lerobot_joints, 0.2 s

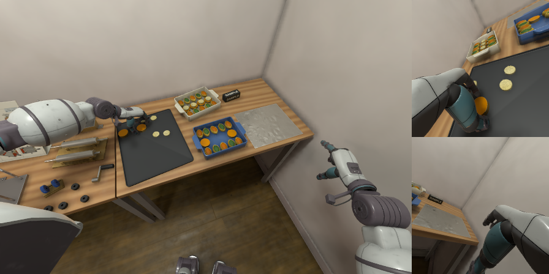R joints -15 27 19 129 26 -35 8, 516 -413 936, 56 -1 -83, 83 -2 56, 86, tips 21 -14 152, 22 130 153, 9 54 93. L joints 53 69 -65 91 80 -32 -11, 649 462 827, 0 0 -100, -89 45 0, 36, tips 21 -19 153, 21 -97 155, 9 -54 93. Torso joints 548. Base. Head 9 53. Camera 129 11 1518, 59 9 -80, 15 -99 0
{"right_j1.pos": -15.1, "right_j2.pos": 26.8, "right_j3.pos": 18.7, "right_j4.pos": 128.6, "right_j5.pos": 25.8, "right_j6.pos": -34.8, "right_j7.pos": 7.5, "right_grip.pos": 72, "right_thumb_x.pos": 21.5, "right_thumb_y.pos": -13.9, "right_thumb_z.pos": 151.8, "right_index_x.pos": 21.8, "right_index_y.pos": 129.9, "right_index_z.pos": 152.7, "right_middle_x.pos": 8.6, "right_middle_y.pos": 54.2, "right_middle_z.pos": 92.9, "left_j1.pos": 52.7, "left_j2.pos": 69.5, "left_j3.pos": -65.5, "left_j4.pos": 90.9, "left_j5.pos": 80.0, "left_j6.pos": -31.6, "left_j7.pos": -10.6, "left_grip.pos": 30, "left_thumb_x.pos": 21.0, "left_thumb_y.pos": -19.2, "left_thumb_z.pos": 153.2, "left_index_x.pos": 21.2, "left_index_y.pos": -97.2, "left_index_z.pos": 154.9, "left_middle_x.pos": 8.6, "left_middle_y.pos": -54.2, "left_middle_z.pos": 92.7, "t1.pos": 547.6, "forward.pos": 0.0, "left.pos": 0.0, "turn_left.pos": 0.0, "pan.pos": 8.9, "tilt.pos": 53.4}

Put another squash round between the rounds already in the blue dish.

{"right_j1.pos": -15.1, "right_j2.pos": 26.8, "right_j3.pos": 18.7, "right_j4.pos": 128.6, "right_j5.pos": 25.8, "right_j6.pos": -34.8, "right_j7.pos": 7.5, "right_grip.pos": 72, "right_thumb_x.pos": 21.2, "right_thumb_y.pos": -13.5, "right_thumb_z.pos": 151.9, "right_index_x.pos": 22.0, "right_index_y.pos": 129.5, "right_index_z.pos": 152.5, "right_middle_x.pos": 8.6, "right_middle_y.pos": 54.1, "right_middle_z.pos": 92.8, "left_j1.pos": 52.7, "left_j2.pos": 69.5, "left_j3.pos": -65.5, "left_j4.pos": 90.9, "left_j5.pos": 80.1, "left_j6.pos": -31.7, "left_j7.pos": -10.6, "left_grip.pos": 25, "left_thumb_x.pos": 21.0, "left_thumb_y.pos": -23.3, "left_thumb_z.pos": 153.2, "left_index_x.pos": 21.7, "left_index_y.pos": -91.8, "left_index_z.pos": 154.9, "left_middle_x.pos": 8.6, "left_middle_y.pos": -54.2, "left_middle_z.pos": 92.2, "t1.pos": 547.6, "forward.pos": 0.1, "left.pos": -0.1, "turn_left.pos": 0.0, "pan.pos": 8.9, "tilt.pos": 53.3}
